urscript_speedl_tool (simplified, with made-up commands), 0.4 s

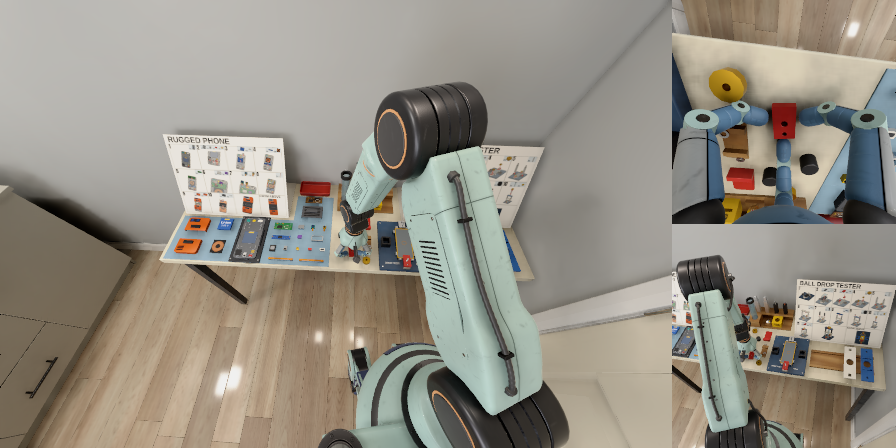R 58 744 372, 0 100 0, -89 0 45, 38, tips 0 -27 133, 23 13 132, -24 13 133. Base. Camera 744, 0 84 55, 100 0 0

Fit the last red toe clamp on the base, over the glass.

speedl(in_tool([0.000, 0.000, 0.000, 0.00, 0.00, 0.00]), a=5)
rq_move(207)
set_thumb([0.000, 0.016, 0.000])
set_index([-0.011, -0.004, 0.000])
set_middle([0.015, -0.006, 0.000])
set_base([0.000, 0.000, 0.000])
